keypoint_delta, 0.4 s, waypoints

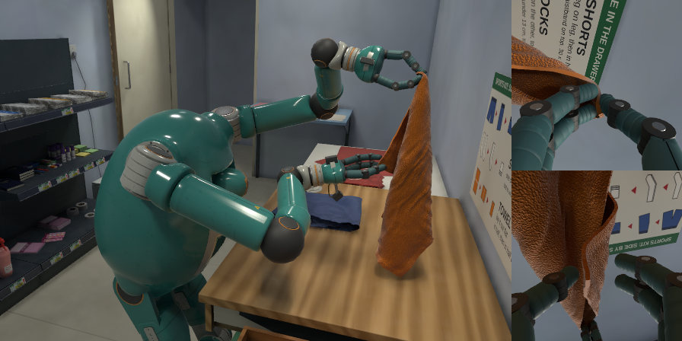R 330 334 1031, 97 -24 -7, 7 0 100, 34, tips 0 -26 146, 12 25 146, -12 25 146. L 387 99 1003, 88 17 -44, 26 -95 15, 0, tips 0 9 147, 12 -7 148, -12 -7 147. Base. Camera 1476, 1 33 94, 100 -3 0

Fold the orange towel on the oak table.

R515491488501501497501501506t500500500i500500500m500500500 L500500500t500470482i500523488m500521489 B500500500
